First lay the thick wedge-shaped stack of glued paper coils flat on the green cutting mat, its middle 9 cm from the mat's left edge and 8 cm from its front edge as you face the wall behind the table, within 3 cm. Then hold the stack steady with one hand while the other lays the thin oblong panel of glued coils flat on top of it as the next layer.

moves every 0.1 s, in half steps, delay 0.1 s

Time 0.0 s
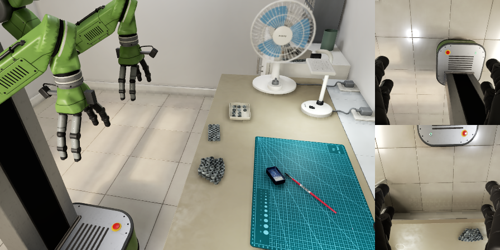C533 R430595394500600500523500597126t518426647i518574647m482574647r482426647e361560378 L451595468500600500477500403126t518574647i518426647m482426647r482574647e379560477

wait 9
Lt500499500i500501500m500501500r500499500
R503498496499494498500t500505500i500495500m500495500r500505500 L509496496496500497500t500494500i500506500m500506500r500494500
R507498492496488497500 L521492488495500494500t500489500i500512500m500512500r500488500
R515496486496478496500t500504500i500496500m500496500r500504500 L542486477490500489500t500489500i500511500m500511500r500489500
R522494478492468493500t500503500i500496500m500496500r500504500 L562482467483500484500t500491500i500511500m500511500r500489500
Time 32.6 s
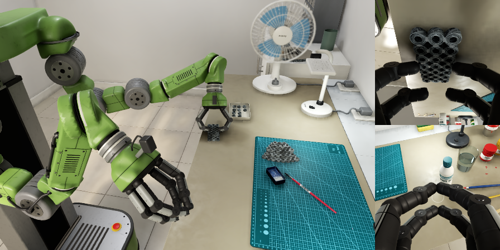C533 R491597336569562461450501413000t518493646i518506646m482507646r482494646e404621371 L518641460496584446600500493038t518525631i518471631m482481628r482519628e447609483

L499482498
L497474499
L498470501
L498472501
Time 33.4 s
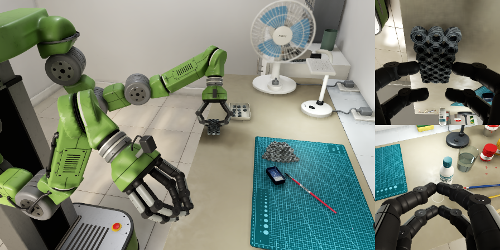C533 R491597336569562461450501413000t518493646i518506646m482507646r482494646e404621371 L518634460496584446600500493038t518524632i518471631m482481627r482518628e447604483

Rr500503498
hold
L500498500
L504494498500496500500
L506490495500492500500
L515484490499486498500
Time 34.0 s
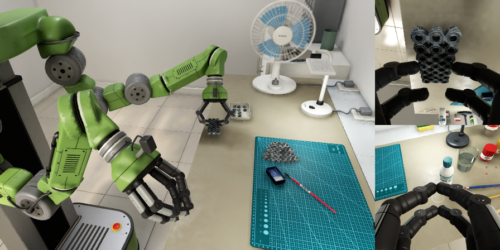C533 R491597336569562461450501413000t518493646i518506646m482507646r482494646e404621371 L519634460497584446600500494038t518524632i518471631m482481627r482518628e448604483

R498498501 L524480486500480500500
R503500505499498498500 L535474480500472500500
R507500514499496498500 L542468477500466500500
R516502528500494496500 L547470474499462498500
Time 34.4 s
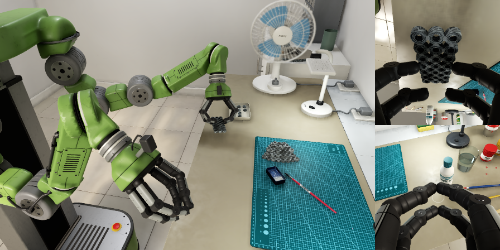C533 R492597336569561461451500413000t518493646i518506646m482507646r482494646e404621371 L524630457504584446600500507038t518524632i518471631m482481627r482518628e450606482

R526502539499492494500 L549472473499462498500
R536506554498488492500 L550480475499460498500
R543506564497486490500 L550486475500460500500
R548510570497484490500 L552494474500458500500
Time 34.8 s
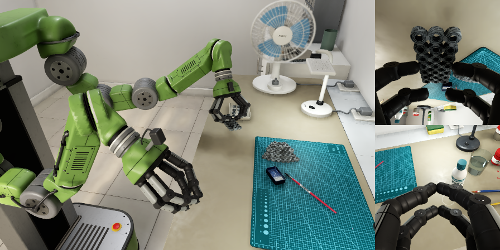C533 R497598344573558465456501410000t518492646i518506646m482507646r482494646e405622373 L535625452518584449594500533038t518524632i518471631m482481627r482518628e455608480

R549512572496482488500 L552498474499460498500
R550518573496482488500 L552500474499460498500
R548522574496482488500 L552500474501458497500
R547524573496482488500 L552500474502458499500
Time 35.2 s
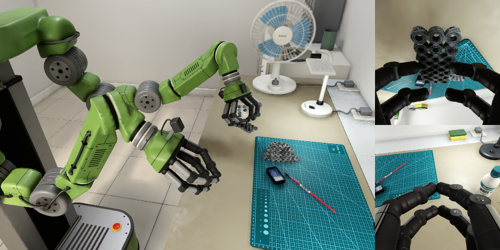C533 R508600359581552472466502406000t518492646i518505646m482507646r482494646e407626378 L546625447531584456581500558038t518524632i518471631m482482627r482518628e459609475

R546528571497482490500 L552502474502460499500
R548530570499482489500 L552502474499460498500
R547534568498484487500 L552502474499460498500
R546538566496484488500 L553502476502458499500
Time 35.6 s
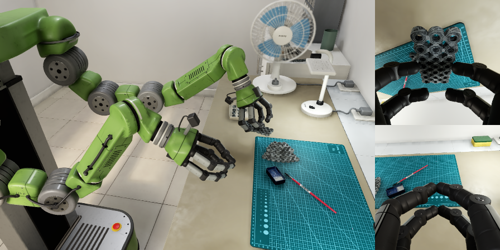C533 R518606374587546481478502402000t518492646i518505646m482507646r482494646e408630382 L558625442543584466562500579038t518524632i518471631m482482627r482518628e462607469

R545540567497484490500 L552500474502458499500
R543542564497484490500 L550500475502460499500
R540544558497484490500 L548500476502462499500
R534540550498486492500r500504499 L543500479501468497500
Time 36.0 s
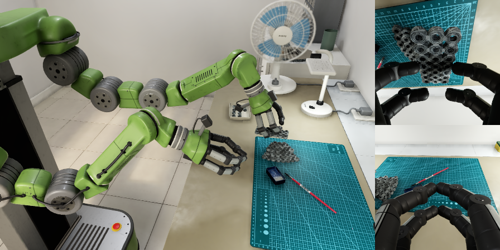C533 R528614388591539490489501401000t518492646i518505646m482507646r482494646e409634385 L569625437550584480537500593038t518524632i518471631m482482627r482518628e467600462

R528530542498490492500 L534500483499472498500
R517522530499492494500 L521500489500480500500
R511512517 L511498495502488499500
R504504507 Lt500492496i500511497
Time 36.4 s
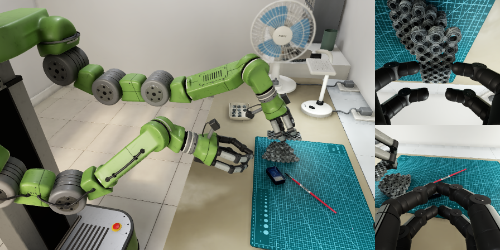C533 R535621397594535497496500400000t518492646i518505646m482507646r482494646e409637387 L577626434553584490518500598038t518524632i518471631m482482627r482518628e471591457

hold
R497500499 L497498499
hold
hold
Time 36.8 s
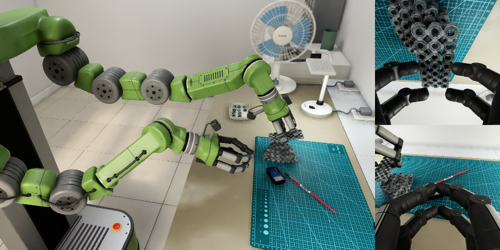C533 R535622398594534497497500400000t518492646i518505646m482507646r482494646e410637387 L578626433554584492516499599037t518524631i518470632m482482627r482518628e471590456

hold
L496498502
hold
R498498496
hold
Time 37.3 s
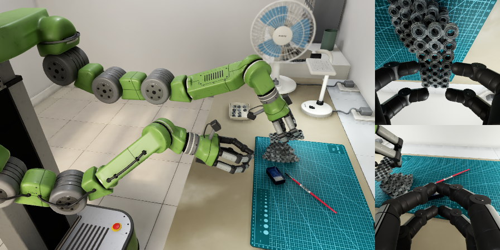C533 R535622398594534497497500400000t518492646i518505646m482507646r482494646e410637387 L578626433554584492516499599037t518524631i518470632m482482627r482518628e471590456

hold
hold
R504502509499498498500
R513506518501496497500
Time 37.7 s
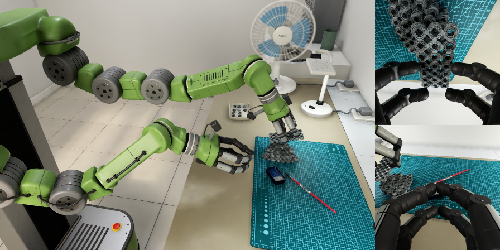C533 R535622398594534497497500400000t518492646i518505646m482507646r482494646e410637387 L578626433554584492516499599037t518524631i518470632m482482627r482518628e471590456

R528514533501492497500
R538520546500490496500
R545526554499488494500
R545526556501486493500
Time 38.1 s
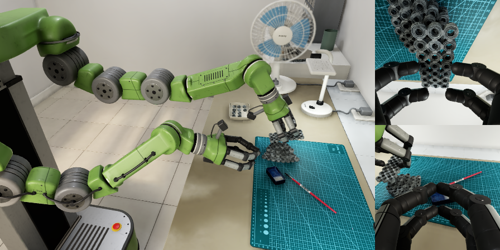C533 R542625406595532503503500400000t518492646i518505646m482507646r482494646e413636389 L578626433554584492516499599037t518524631i518470632m482482627r482518628e471590456

R547524555501486493500r500503498
R545524554500488496500
R539522548500490496500
R530520539
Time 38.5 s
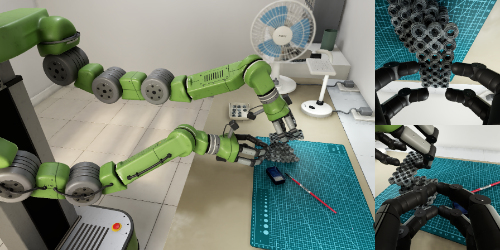C533 R552631417595529511511500401000t518492646i518505646m482507646r482494645e419634392 L578626433554584492516499599037t518524631i518470632m482482627r482518628e471590456

R522516527501496497500
R514512520
R506512513
R503510505
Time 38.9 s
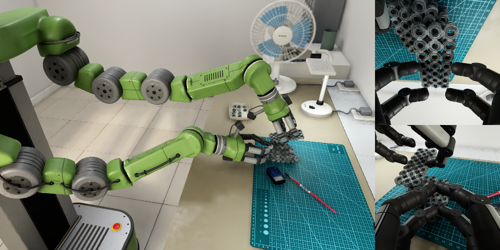C533 R557634422595527513513500401000t518492646i518505646m482507646r482494645e423631394 L578626433554584492516499599037t518524631i518470632m482482627r482518628e471590456

R498510501
R497508499
R497506499
R499508498
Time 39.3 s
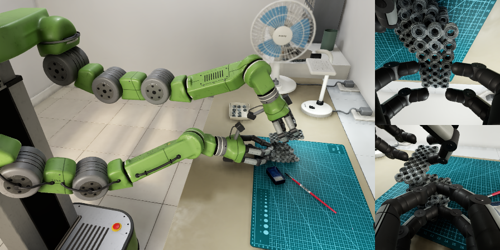C533 R557636423595527513514500401000t518492646i518505646m482507646r482494645e423631395 L578626433554584492516499599037t518524631i518470632m482482627r482518628e471590456

hold
hold
hold
L496504497
L494508496
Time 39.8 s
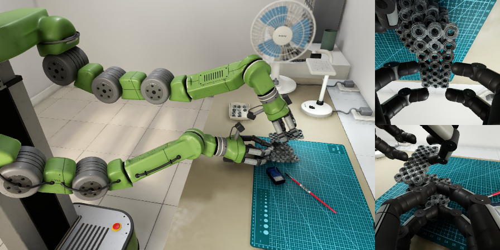C533 R557636423596527513514500401000t518492646i518505646m482507645r482494645e424631395 L578626433554584492516499599037t518524631i518470632m482482627r482518628e471590456

L493516495
L492522493498498501500
L489526492t500493497i500512495
L492520493
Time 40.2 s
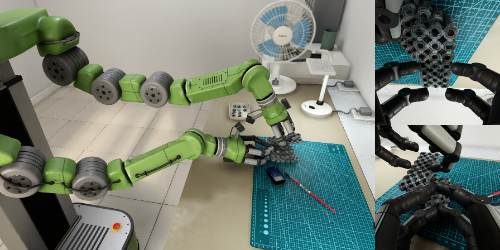C533 R557636423596527513514500401000t518492646i518505646m482507645r482494645e424631395 L577630432553584492515500599037t518524631i518470632m482482627r482518628e470592456

L494514496
L497510499
L497508499
hold
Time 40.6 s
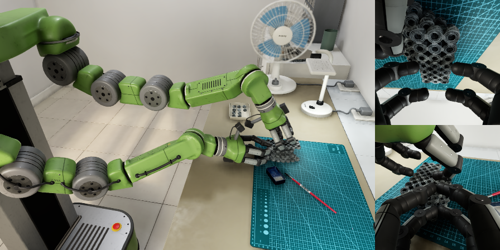C533 R557636423596527513514500401000t518492646i518505646m482507645r482494645e424631395 L577633432553584492515500599038t518524631i518470632m482482627r482518628e469595455

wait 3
Lt500495498i500509497
L498498501t500498499i500503499
Lt500501500i500499500m500499500r500501500
Lt500502500i500498500m500498500r500502500
Lt500503500i500497500m500497500r500503500
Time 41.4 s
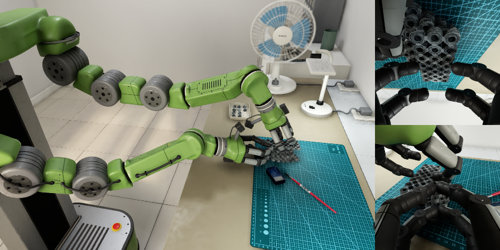C533 R557636423596527513514500401000t518492646i518505646m482507645r482494645e424631395 L577633432553584492515500599038t518524631i518470632m482481627r482518628e469595456

Lt500503500i500497501m500497500r500503500
Lt500507500i500494506m500491502r500509502
Lt500507502i500494508m500489505r500512505
Li500497504m500490505
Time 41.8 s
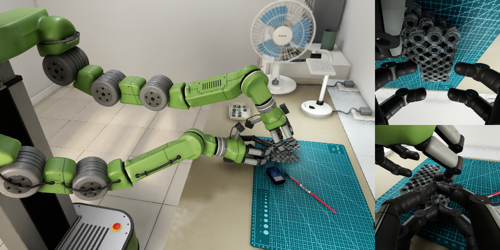C533 R557636423596527513514500401000t518492646i518505646m482507645r482494645e424631395 L577633432553584492515500599047t518529631i518466634m482477628r482523628e469595456

L497496499t500502501i500502498
L497492499i500504495m500497501r500503501
L497484499
L496472500
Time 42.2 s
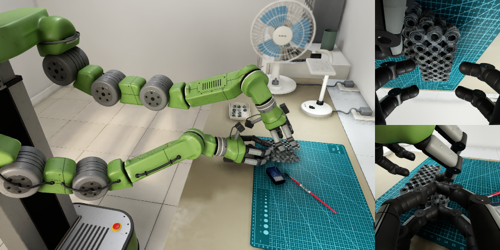C533 R557636423596527513514500401000t518492646i518505646m482507645r482494645e424631395 L577633432553584492515500599052t518534633i518465635m482467633r482533633e469595456

L493458504i500500499
R497502499 L487450509
R496496497 L482450513
R496486496 L483460515
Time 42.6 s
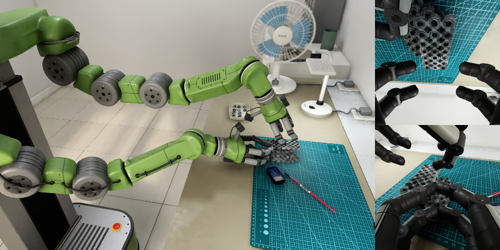C533 R557636423595527513514500401000t518492646i518505646m482507645r482494645e424631395 L575625432554584491515500599051t518534633i518466633m482467633r482534633e469593456

R494476492501502502500 L487472511
R488470481499504503500 L491484504
R481472467499508503500 L494492501
R476476456500510504500
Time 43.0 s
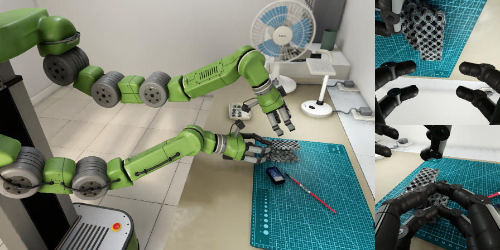C533 R556632421595528512512500401000t518492646i518505646m482507645r482494645e423631394 L573619435554584491515500599051t518534633i518466633m482467633r482534633e469593457

R475480454500510504500 L497498499
R481486462500508504500
R488492475499506503500
R494494487
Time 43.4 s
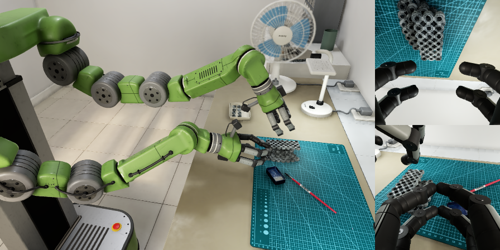C533 R552629412595531506506500400000t518492646i518505646m482507645r482494645e421632392 L573619435553584492515500599051t518534633i518466633m482467633r482534633e469593457

hold
R497498499
hold
Rr500503499 L496498500t500502503i500497504m500497504r500503504
R493496495500502500500t500497500i500503500m500504501r500497501 L492496506t500506509i500495510m500495510r500505510
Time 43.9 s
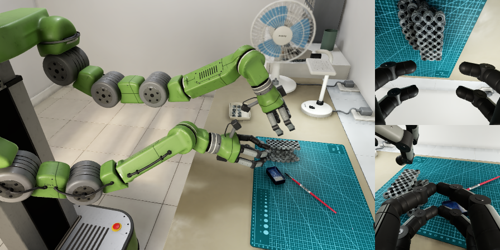C533 R551628411595532505505500400000t518492646i518505646m482507645r482494645e420632392 L573619435553584492515500599052t518534633i518466633m482466633r482534633e469593457

R485492487t500486501i500514501m500516502r500484502 L487494515t500512513i500488513m500487513r500512513
R471486478501504502500t500482500i500522500m500523501r500477501 L477490529i500490509r500510509
R462480468499506503500t500484500i500519500r500480500 L468486543
R453476459500508504500r500489500e487506493 L459482556r500502501e478524529
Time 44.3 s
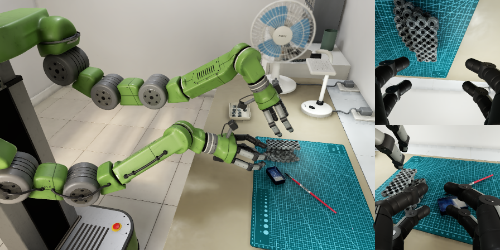C533 R548627408595533503503500400027t518477647i518521647m482523647r482477647e418633391 L570618439554584492515500599076t518546646i518453646m482453646r482547646e468595458

R447474452500510504500m500503500r500496500 L453480563
R445474452500510504500 L450480570
R445476452500510504500r500501500 L452482569t500501500
R449476456500508504500 L455482562
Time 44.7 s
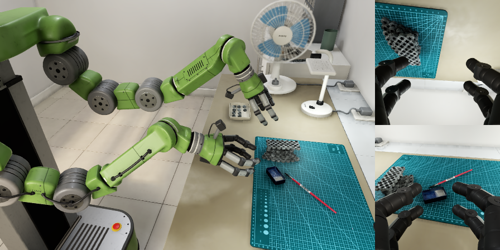C533 R537622398593535497497500400040t518472646i518528646m482529647r482470647e412636388 L561614452554584491515500599078t518546647i518452647m482452647r482548647e463601465

R456480461499508503500m500499500 L462484550t500501500
R468484471501506502500 L473488536
R479490481501504502500m500499500r500501500 L483492524
R488494490 L490496512
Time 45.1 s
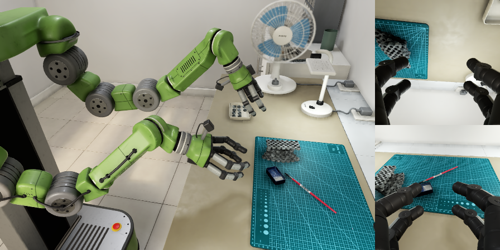C533 R529618392593537493492500400040t518472646i518528646m482529647r482471647e407637386 L555612462554584491515500599079t518547647i518453647m482453647r482548647e459604471

hold
hold
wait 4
L499498498
hold
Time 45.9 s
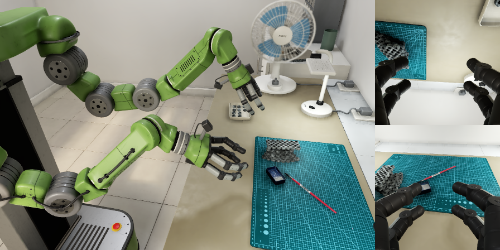C533 R528618391592538492491500400040t518472646i518528646m482528647r482472647e407637386 L554612462553584492515500599079t518547647i518453647m482453647r482548647e458605471

hold
hold
hold
hold
